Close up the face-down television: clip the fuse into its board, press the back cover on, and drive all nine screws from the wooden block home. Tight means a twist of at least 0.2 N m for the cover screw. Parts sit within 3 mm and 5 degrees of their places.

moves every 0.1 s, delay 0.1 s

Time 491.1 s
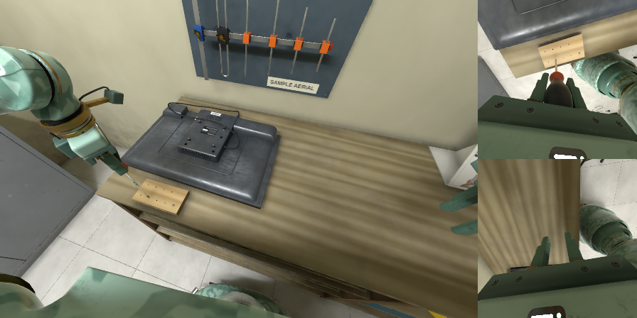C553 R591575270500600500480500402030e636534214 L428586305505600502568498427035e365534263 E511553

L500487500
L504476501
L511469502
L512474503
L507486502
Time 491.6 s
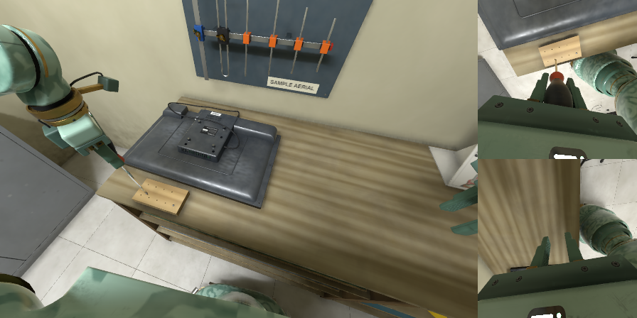C553 R591575270500600500480500402030e636534214 L430576306505600502568498427035e367531267 E511553

hold
hold
hold
hold
hold
L500500500
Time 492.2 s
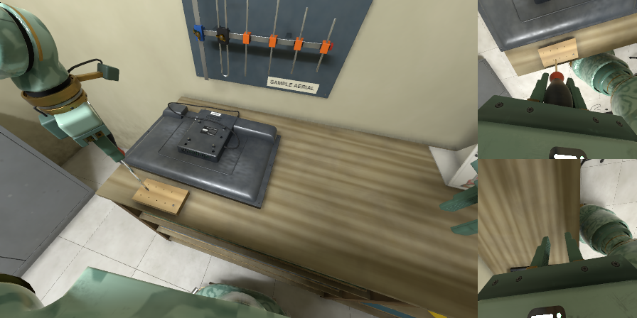C553 R591575270500600500480500402030e636534214 L431574306505600502568498427035e368530268 E511553

hold
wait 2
L522500499500491500500
L546500498500482500500e522481538
L558501498500479500500e533475548
L558500497500478500500
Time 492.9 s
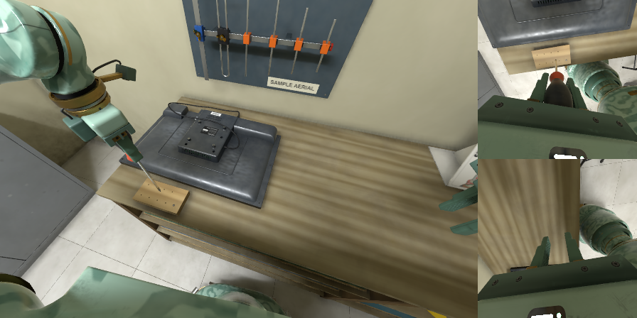C553 R591576271500600500480500402030e635535214 L446575306504600502581498442035e376525280 E511553

L557501496500477499500
L557500497501478499500
L558500497501478499500
L558500497501478499500
L557500497500478499500
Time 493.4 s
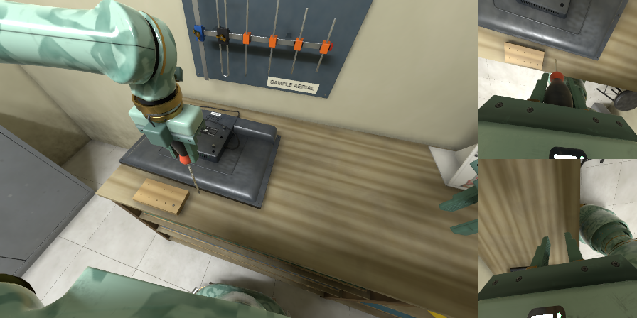C553 R591575270500600500480500402030e636534214 L476575304502600504598499478035e403513301 E511553

L557500497500478499500
L558500497501477499500
L557501497501478499500
L555502497501478499500
L550505497500478499500
